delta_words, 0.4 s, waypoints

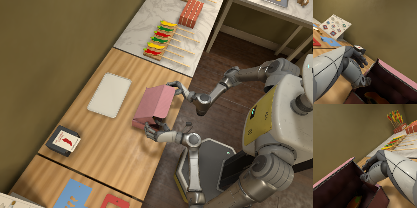R 156 1032 658, -93 37 -9, -15 -15 98, 3, tips 17 42 135, 26 63 137, 7 58 135, -11 55 131. L 86 1019 444, -53 39 76, 85 17 50, 42, tips 14 -20 133, 25 -78 136, 6 -78 135, -12 -78 132. Base. Camera 1145, 9 87 48, 99 -11 0

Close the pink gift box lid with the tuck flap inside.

R down 1 tipaway 0 close 3t502506498i498491497m499498499r500501500 L left 12 up 58 near 25 tipnear 20 cw 8 tipleft 10 open 3t500500501i500497500m500497500r500497500 B500500500
